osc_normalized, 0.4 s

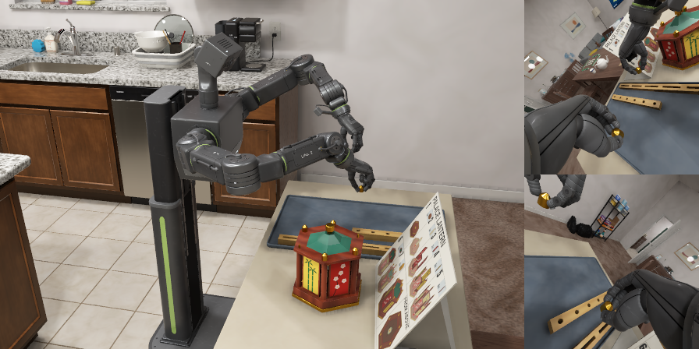R 583 -147 197, 10 4 -99, 87 48 11, 9, tips 12 29 104, 20 52 105, 5 50 104, -9 36 48, -18 34 44. L 528 40 242, 0 -1 -100, -86 51 0, 10, tips 13 -29 104, 20 -51 105, 5 -50 105, -9 -35 48, -18 -35 44. Base. Camera 682 -1708 979, -23 87 -43, 97 25 -2

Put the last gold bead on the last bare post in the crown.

[-0.278, 0.008, 0.236, 0.003, 0.001, 0.211, 1.00, 0.000, 0.000, 0.000, 0.000, 0.000, 0.000, 0.000, 0.000, 0.000, 0.000, 0.000, 0.000, 0.000, 0.000, 0.000, 0.005, 0.007, 0.019, 0.000, 0.000, 0.000, 1.00, 0.000, 0.000, 0.000, 0.000, 0.000, 0.000, 0.000, 0.000, 0.000, 0.000, 0.000, 0.000, 0.000, 0.000, 0.000, 0.000, 0.000, 0.000]
